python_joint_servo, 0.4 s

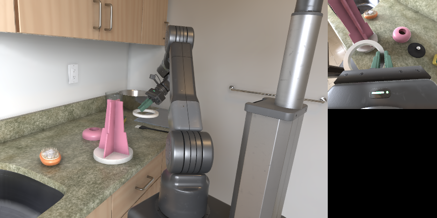R joints 41 50 55 45 96 -116, 550 -285 172, 24 73 -64, 95 -32 -1, 11. Torso joints 529. Base. Camera -293 540 479, 62 -74 -25, -75 -66 8
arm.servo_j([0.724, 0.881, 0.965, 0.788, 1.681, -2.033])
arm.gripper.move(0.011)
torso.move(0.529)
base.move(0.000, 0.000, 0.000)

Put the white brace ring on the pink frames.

arm.servo_j([0.644, 0.706, 1.045, 0.795, 1.763, -1.978])
arm.gripper.move(0.000)
